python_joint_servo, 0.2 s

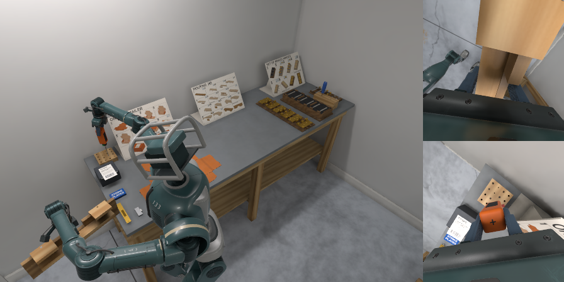R joints 92 78 -72 39 -102 91 161, 381 -751 236, 19 -8 -98, -36 -93 1, 42. L joints 99 3 -97 69 -80 88 -80, 497 -40 195, 0 1 -100, 56 -83 -1, 58. Torso joints 415. Base. Camera 102 766 1278, -21 -74 -64, -96 29 -2
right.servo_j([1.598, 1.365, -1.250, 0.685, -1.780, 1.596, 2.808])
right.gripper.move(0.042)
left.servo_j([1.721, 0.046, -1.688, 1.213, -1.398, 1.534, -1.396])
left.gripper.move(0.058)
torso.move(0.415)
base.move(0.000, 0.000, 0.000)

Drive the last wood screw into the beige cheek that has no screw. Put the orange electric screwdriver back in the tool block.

right.servo_j([1.648, 1.355, -1.240, 0.674, -1.822, 1.640, 2.802])
right.gripper.move(0.032)
left.servo_j([1.724, 0.053, -1.682, 1.221, -1.394, 1.534, -1.395])
left.gripper.move(0.018)
